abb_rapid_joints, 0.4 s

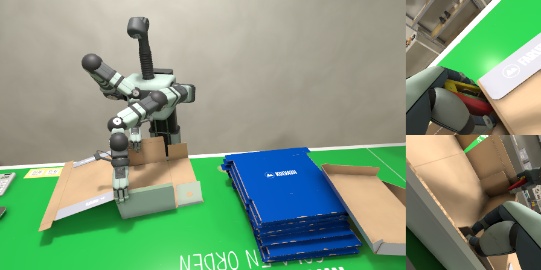R joints 137 -4 64 124 56 10 9, 400 34 101, 6 -14 -99, 91 40 0, 0, tips 13 36 104, 14 44 105, 5 38 53, -8 37 46. L joints 109 -9 38 35 54 -23 -9, 703 92 110, -2 -9 -100, -92 -40 5, 41, tips 13 -12 105, 18 -65 106, 4 -65 106, -11 -59 102. Torso joints 764. Base. Camera 1278 506 766, -84 -14 -53, -16 99 -1
T_ROB_R: MoveAbsJ [137.5,-4.3,64.1,123.8,56.1,10.0,9.1], vmax, fine, tool0;
T_ROB_R: g_MoveTo 0.0;
T_ROB_R: Set_thumb [12.9,35.7,104.0];
T_ROB_R: Set_index [13.9,44.0,104.9];
T_ROB_R: Set_middle [5.5,37.9,52.6];
T_ROB_R: Set_ring [-8.3,36.6,46.4];
T_ROB_L: MoveAbsJ [109.0,-8.9,38.1,35.1,54.4,-22.9,-9.5], vmax, fine, tool0;
T_ROB_L: g_MoveTo 40.6;
T_ROB_L: Set_thumb [13.0,-12.1,104.6];
T_ROB_L: Set_index [18.0,-65.1,105.5];
T_ROB_L: Set_middle [3.6,-65.5,105.5];
T_ROB_L: Set_ring [-10.7,-59.2,102.1];
Set_torso [763.5];
Set_base [0.0,0.0,0.0];

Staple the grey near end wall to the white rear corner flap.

T_ROB_R: MoveAbsJ [137.3,-4.6,64.0,123.7,56.0,10.2,9.3], vmax, fine, tool0;
T_ROB_R: g_MoveTo 0.5;
T_ROB_R: Set_thumb [16.1,61.0,90.3];
T_ROB_R: Set_index [19.1,19.2,90.0];
T_ROB_R: Set_middle [5.5,37.9,52.5];
T_ROB_R: Set_ring [-8.3,36.7,46.4];
T_ROB_L: MoveAbsJ [112.2,-2.2,42.1,46.2,54.3,-16.1,-8.2], vmax, fine, tool0;
T_ROB_L: g_MoveTo 25.1;
T_ROB_L: Set_thumb [12.6,-15.5,104.6];
T_ROB_L: Set_index [17.9,-62.9,105.3];
T_ROB_L: Set_middle [3.6,-64.8,105.2];
T_ROB_L: Set_ring [-10.6,-59.7,101.9];
Set_base [0.0,0.1,0.0];
